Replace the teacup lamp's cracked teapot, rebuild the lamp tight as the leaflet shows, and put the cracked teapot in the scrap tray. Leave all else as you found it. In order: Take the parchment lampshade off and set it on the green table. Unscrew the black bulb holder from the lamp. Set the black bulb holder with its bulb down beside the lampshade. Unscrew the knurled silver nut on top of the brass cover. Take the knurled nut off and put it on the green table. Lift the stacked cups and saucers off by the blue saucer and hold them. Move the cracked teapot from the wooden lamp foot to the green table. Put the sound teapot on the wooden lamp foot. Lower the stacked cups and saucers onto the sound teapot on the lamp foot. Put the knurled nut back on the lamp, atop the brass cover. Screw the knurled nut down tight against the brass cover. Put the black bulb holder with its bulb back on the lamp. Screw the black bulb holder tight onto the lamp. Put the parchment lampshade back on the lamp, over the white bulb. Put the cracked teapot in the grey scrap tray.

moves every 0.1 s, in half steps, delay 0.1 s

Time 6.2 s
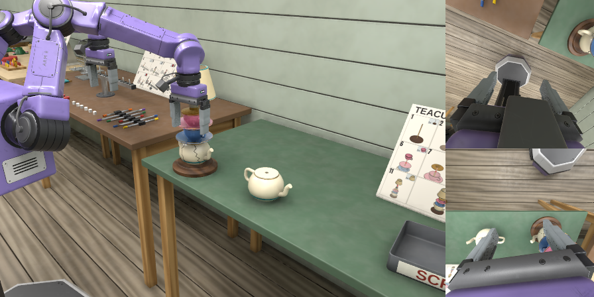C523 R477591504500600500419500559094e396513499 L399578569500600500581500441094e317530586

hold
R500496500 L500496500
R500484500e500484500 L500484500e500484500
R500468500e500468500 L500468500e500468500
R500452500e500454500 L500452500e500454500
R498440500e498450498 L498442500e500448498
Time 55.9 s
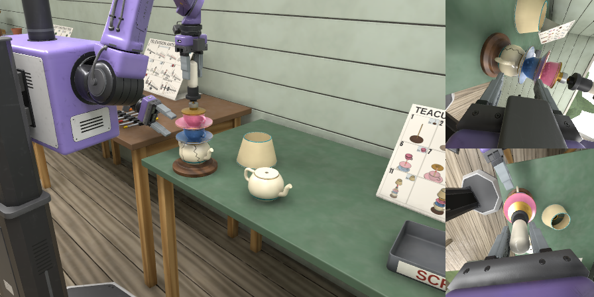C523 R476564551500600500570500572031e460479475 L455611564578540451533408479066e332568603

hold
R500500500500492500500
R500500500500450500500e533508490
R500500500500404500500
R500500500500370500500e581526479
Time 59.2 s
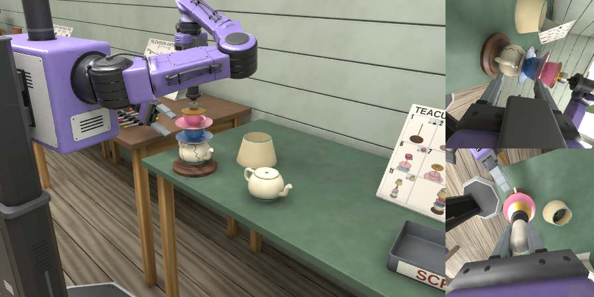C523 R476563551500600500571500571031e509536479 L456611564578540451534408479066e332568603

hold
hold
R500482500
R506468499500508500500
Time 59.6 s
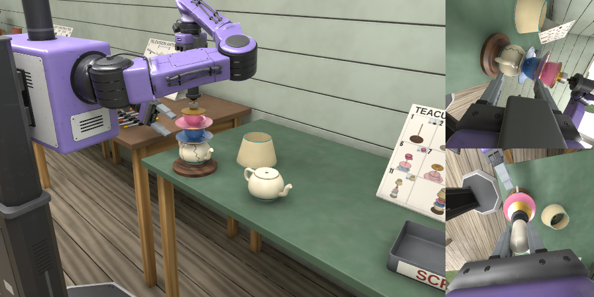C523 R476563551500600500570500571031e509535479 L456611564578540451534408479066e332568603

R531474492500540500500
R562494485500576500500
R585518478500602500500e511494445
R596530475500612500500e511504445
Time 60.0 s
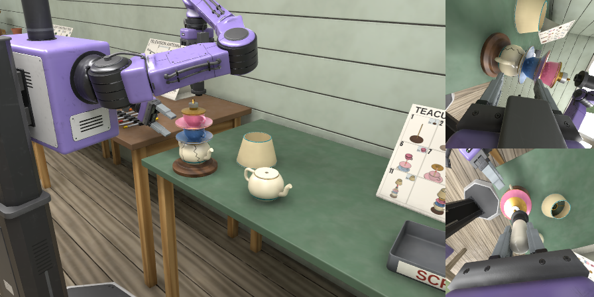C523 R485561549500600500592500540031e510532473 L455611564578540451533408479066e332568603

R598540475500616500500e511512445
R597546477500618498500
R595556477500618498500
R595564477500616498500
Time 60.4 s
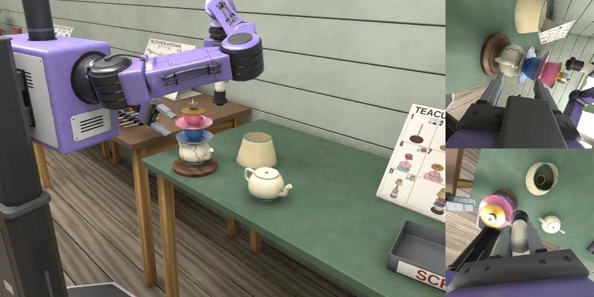C523 R505571544500600500591500459031e511534464 L455611564578540451533408479066e332568603

R595574477500614498500e505524460
R593580477500612500500e504528466
R589586476500608500500e503528472
R587590478500606498500e503528478
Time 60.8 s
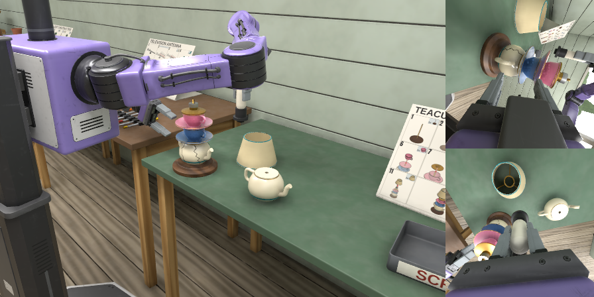C523 R520583541499600500551500414031e512538458 L456611564578540451534408479066e332568603

R585592480500604498500
R585592480500602498500
R585592480500600498500
R583594480500600498500
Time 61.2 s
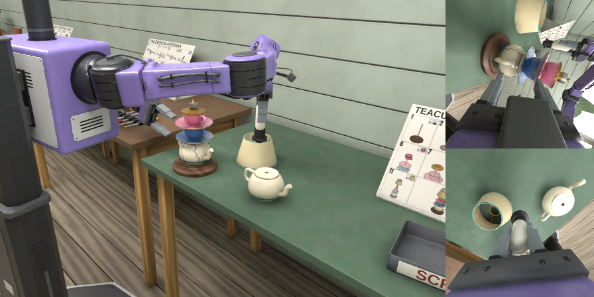C523 R535600537500600500488500401031e512542456 L456611564578540451534408479066e332568603

R583592480500600498500e502526514
R579592481500596498500e502530518
R560584487500574498500e500528520
R539574493502550498500e500526518
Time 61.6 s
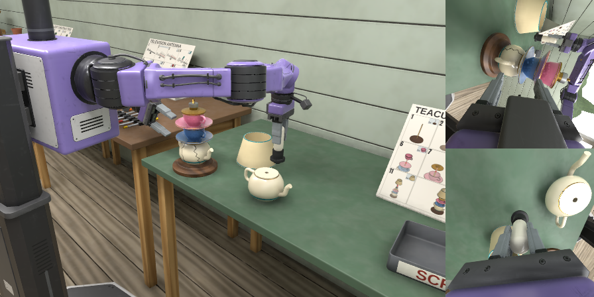C523 R550617533500600499435499424031e513547460 L456611564578540451534408479066e332568603

R519558496502524498500
R504542500
R498524502500500500500
R498510502
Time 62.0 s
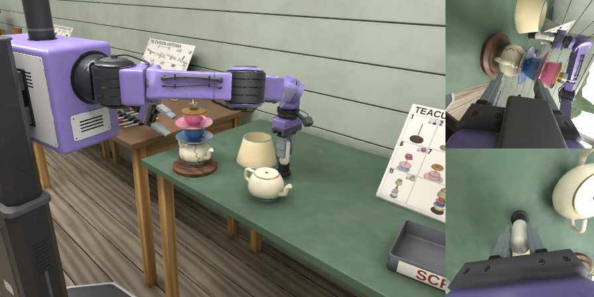C523 R552626533500600500427500431031e512550461 L456611564578540451534408479066e332568603

hold
hold
R498500500500500500513
hold
hold
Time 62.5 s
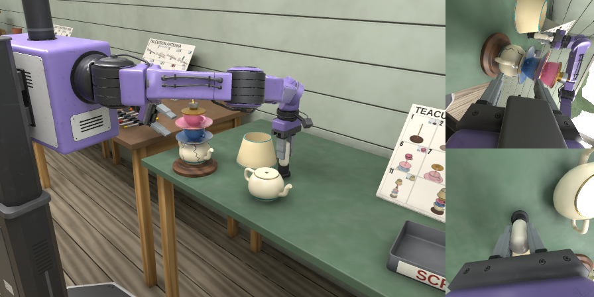C523 R552626533500600500427500431043e512550462 L456611564578540451534408479066e332568603

R500500500
R500490500
R500472500
R500444500
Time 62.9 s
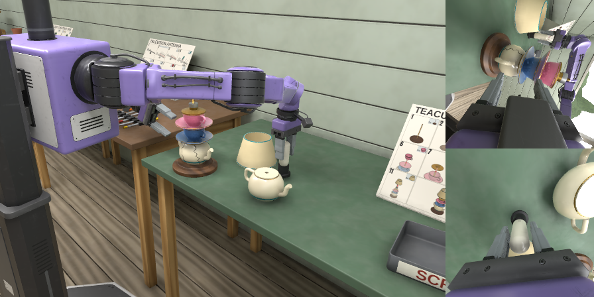C523 R552624533500600500427500431044e512549461 L456611564578540451534408479066e332568603

R498418502500504500500
R483404504500522500500
R459402505500552500500e499464478
R435414508500582502500e497468473
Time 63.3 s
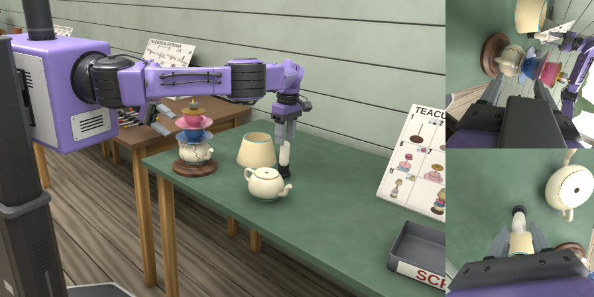C523 R549609533501600500419501442044e512543458 L456611564578540451534408479066e333568603

R418428511500606502500
R410440512500618502500
R406444513500624502500
R406446513500626502500e493460491
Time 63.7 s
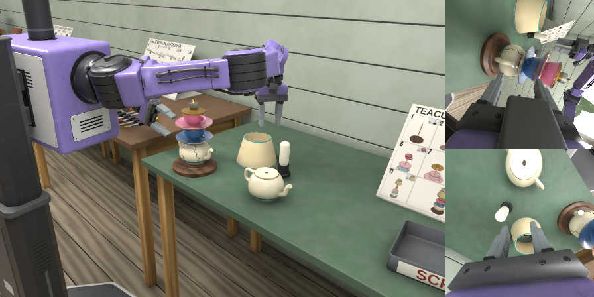C523 R534597535501600501400501507044e512537454 L456611564578540451533408479066e332568603

R406446513500626502500e492462497
R404446511498624502500e492460503
R404444513498624502500e489452507
R404446513500624502500e487448511
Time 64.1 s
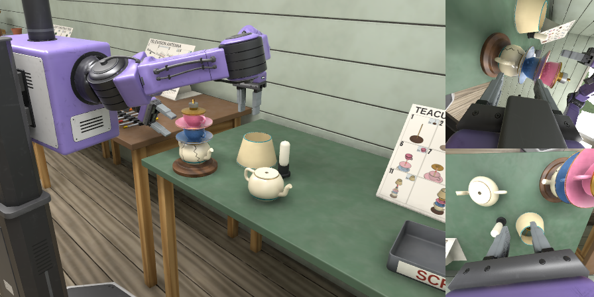C523 R515585538501600500441500581044e510529454 L456611564578540451534408479066e332568603

R404448513500626502500e484444516
R406452515500626502500e480438520
R407458519500626502500e475434525
R409470523500624502500e470430533
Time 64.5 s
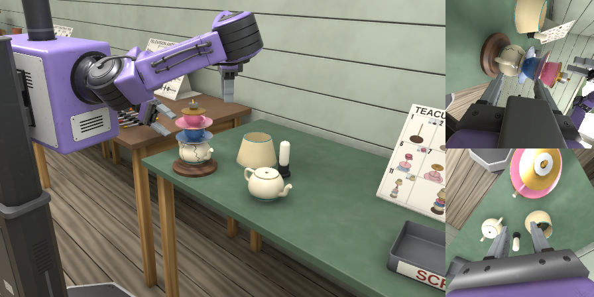C523 R498577541500600500515500599044e507518457 L456611564578540451534408479066e332568603

R408482529500624502500e451408543
R411494534500618502500e421382553
R417506535500610500500e371352567
R432510534500598500500e330352579
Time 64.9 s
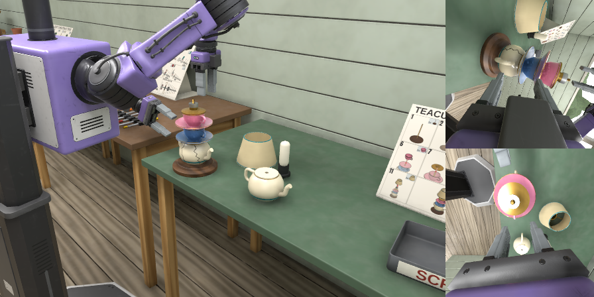C523 R484576546499600499571501570044e493498467 L456611564577540451534408479066e333568603

R450510530500582498500e326382574
R467506524502562498500e356428560
R484504514502536500500e415466534
R495502505502516500500
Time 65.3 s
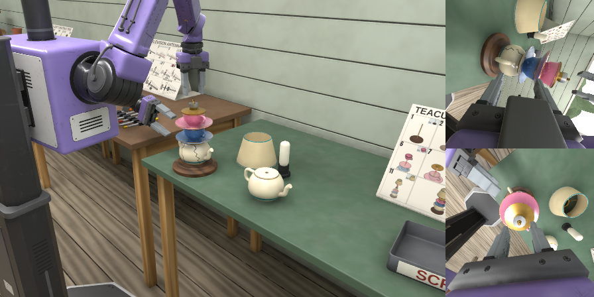C523 R476578551500600499594500535044e467482478 L455611564578540451533408479066e332568603

hold
R500500500
hold
R498502502 L500500500500500500460
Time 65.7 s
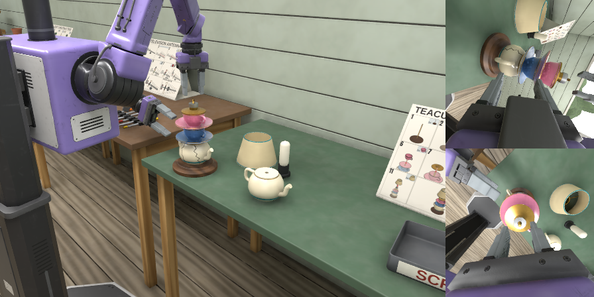C523 R476578551500600500594500533044e466482479 L456611564578540451533408479066e333568603

R500510500 L500500500500500500460
R502522500e492500513 L502502498500500500460
R502536500e483502524 L513506491500500500487
R500544500e478502532 L526512483
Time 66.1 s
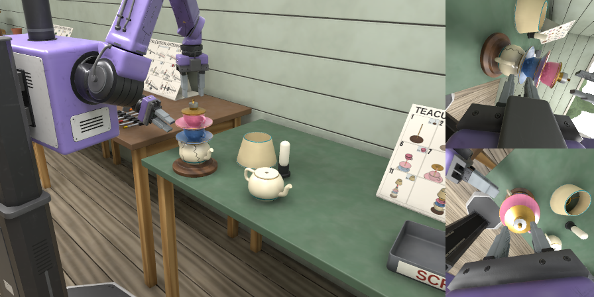C523 R477581551500600500594500533044e465482481 L456611563578540451533408479014e333568603

R500542500e481504528 L535518478
R500534500e485502522 L537520476
R500520500e492502513 L537518476
Re498500504 L533516480
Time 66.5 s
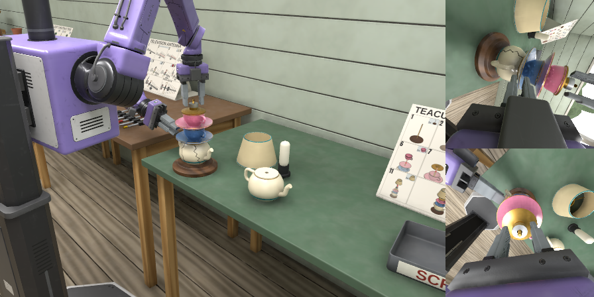C523 R476588551500600500594500533044e462483486 L463614559577540451533408479014e341570603

L530514481
L524514485
L517508490
hold
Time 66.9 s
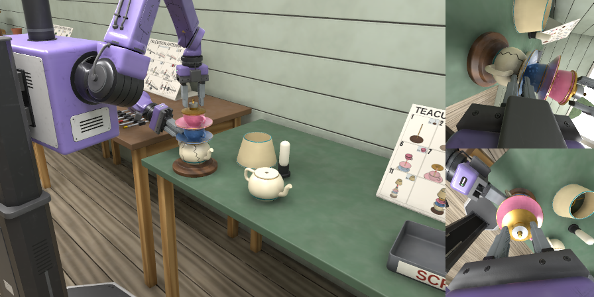C523 R476588551500600500594500533044e462483486 L467617556577540451533408479014e347571603

hold
hold
R500500500500500500471
hold
hold
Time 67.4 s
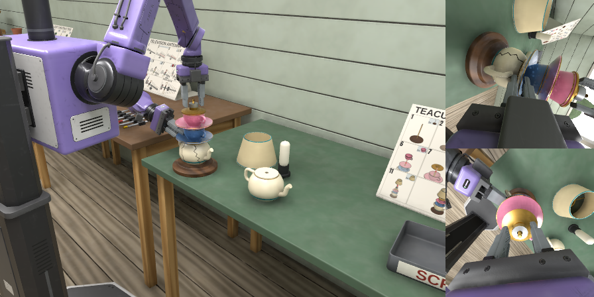C523 R476588551500600500594500533029e462483486 L468617556578540451533408479014e347571603

hold
R500500500500488500500
R500500500500446500500
R500500498500400500500
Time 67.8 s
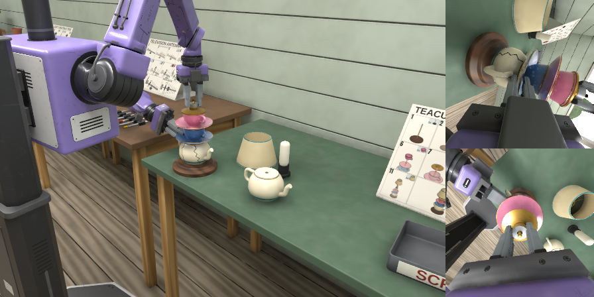C523 R476588551500600500591500542029e463483485 L468617556578540451533408479014e347571603

R500500498500368500500e574522472
R502500500500358502500
R502500500500358502500
R502500500500360502500e577542475
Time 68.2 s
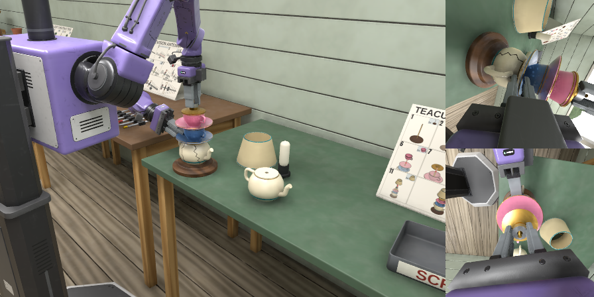C523 R476588551501600500528500596028e476487481 L468617556578540451533408479014e347571603

R502500502500360502500
R504500502500360502500e573552480
R504500502500360502500
R504500504500360500500e560554485
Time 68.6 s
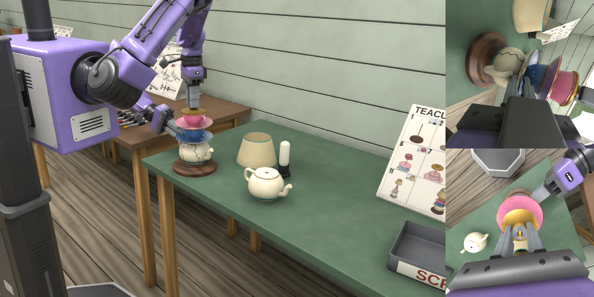C523 R476588551500600500435500576028e489496477 L468617556578540451533408479014e347571603

R502500504500360500500
R502500504500360500500e549556492
R501500506500358500500
R501500506500358500500e539554495
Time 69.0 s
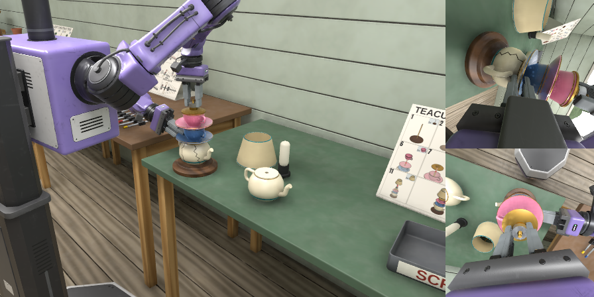C523 R477588551500600500400500509028e498505474 L468617556578540451534408479014e347571603

R499500506500360500500
R499500506500360500500e530552500
R497500506500360500500
R497500506500358500500e524550501 L498500502
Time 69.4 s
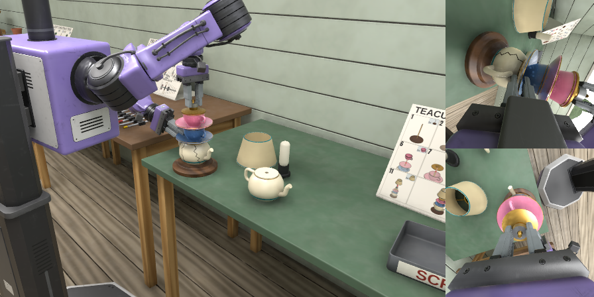C523 R477588551500600500430500429028e503514474 L468617556577540451534408479014e347571603

R497500506500358500500
R498500504500360500500
R498500504500360502500e518546502
R496500504500360500500 L500500500
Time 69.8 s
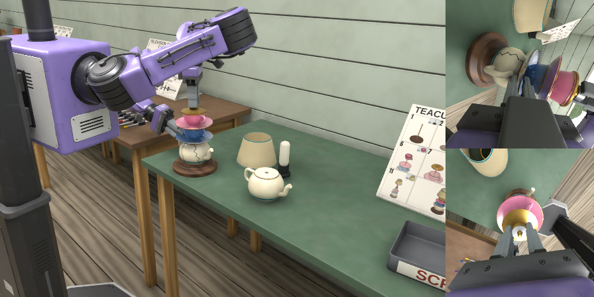C523 R477588551500600500510500400028e507522473 L467617556578540451534408479014e347571603

R496500502500358500500
R496500502500358500500e512542503
R496500502498358500500
R498500502498360500500
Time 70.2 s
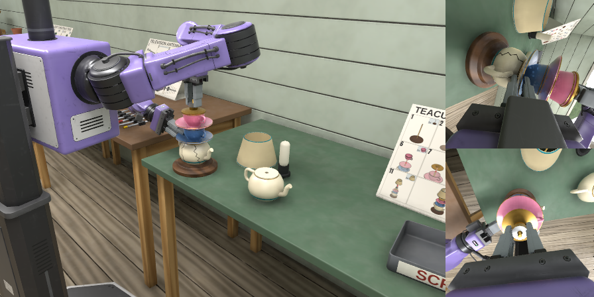C523 R477588551500600500583500445028e509529474 L468617556578540451534408479014e347571603

R498500500500360500500e508540503
R498500500500358500500
R500500500500358500500e505542505
R500500500500362500500
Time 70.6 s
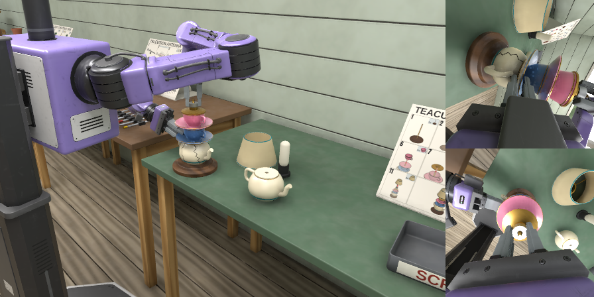C523 R476587551500600500596500530028e510536474 L468617556578540451534408479014e347571603

R500500500500374500500e504538504
R502500500500384500500
R502500500500408500500e501546508
R502500500500446498500
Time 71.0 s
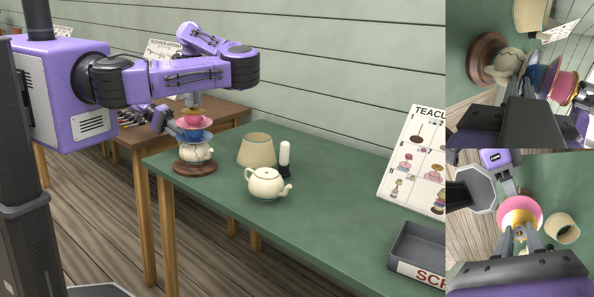C523 R476587551500600500551500586028e511543475 L467617556578540451533408479014e347571603

hold
hold
hold
R504500500500500500511
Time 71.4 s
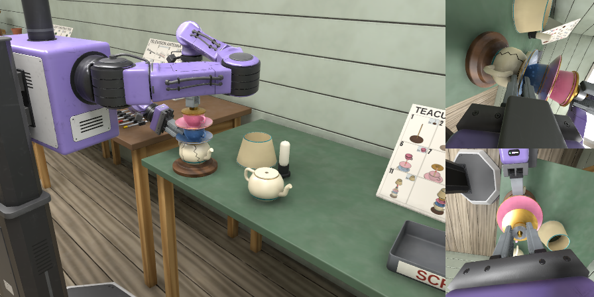C523 R476587551500600500543500590028e511546476 L467617556578540451533408479014e347571603

hold
hold
hold
R498500500500524498500
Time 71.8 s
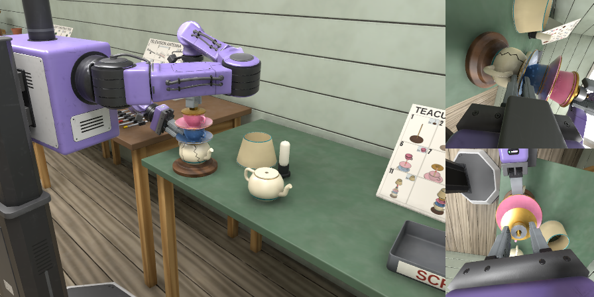C523 R477587551500600500543500590039e511546475 L468617556577540451534408479014e347571603

R498500500500570500500e500486498
R500500500500612500500
R500498500500636500500
R500498500500642500500e496458498
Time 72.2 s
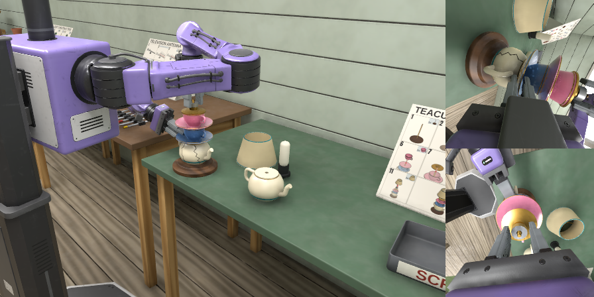C523 R477588551500600500585500553039e511541475 L468617556577540451534408479014e347571603

R498498500500644500500
R498500500500644500500e496466496
R500500500500644500500
R500500500500642500500
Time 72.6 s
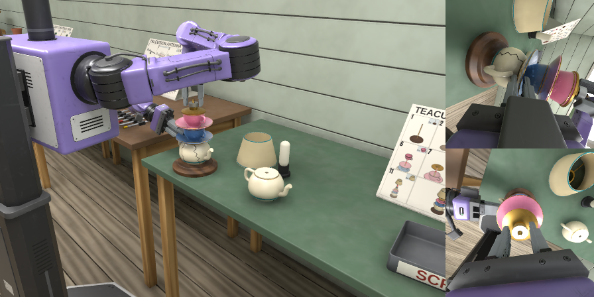C523 R476588551500600500594500466039e510534474 L468617556578540451534408479014e347571603

R500498500500642500500e492462497
R500498500500642500500
R500500500500644500500e490464497
R500500500500644500500
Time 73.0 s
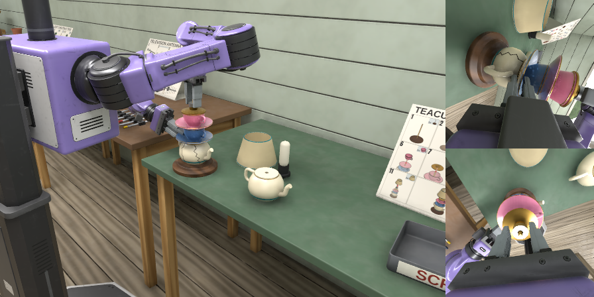C523 R477587551500600500533500405039e508527474 L468617556578540451534408479014e347571603

R498500500500644500500e488462499
R500498500500642500500
R500498500500642500500e484460500
R500500500500642500500
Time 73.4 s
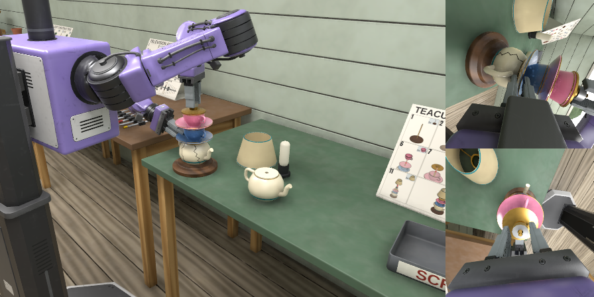C523 R477587551500600500446500416039e506519474 L468617556578540451534408479014e347571603

R500500500500644500500e480456502
R500500500500644500500
R500498500500642500500e473454505
R500498500500642500500
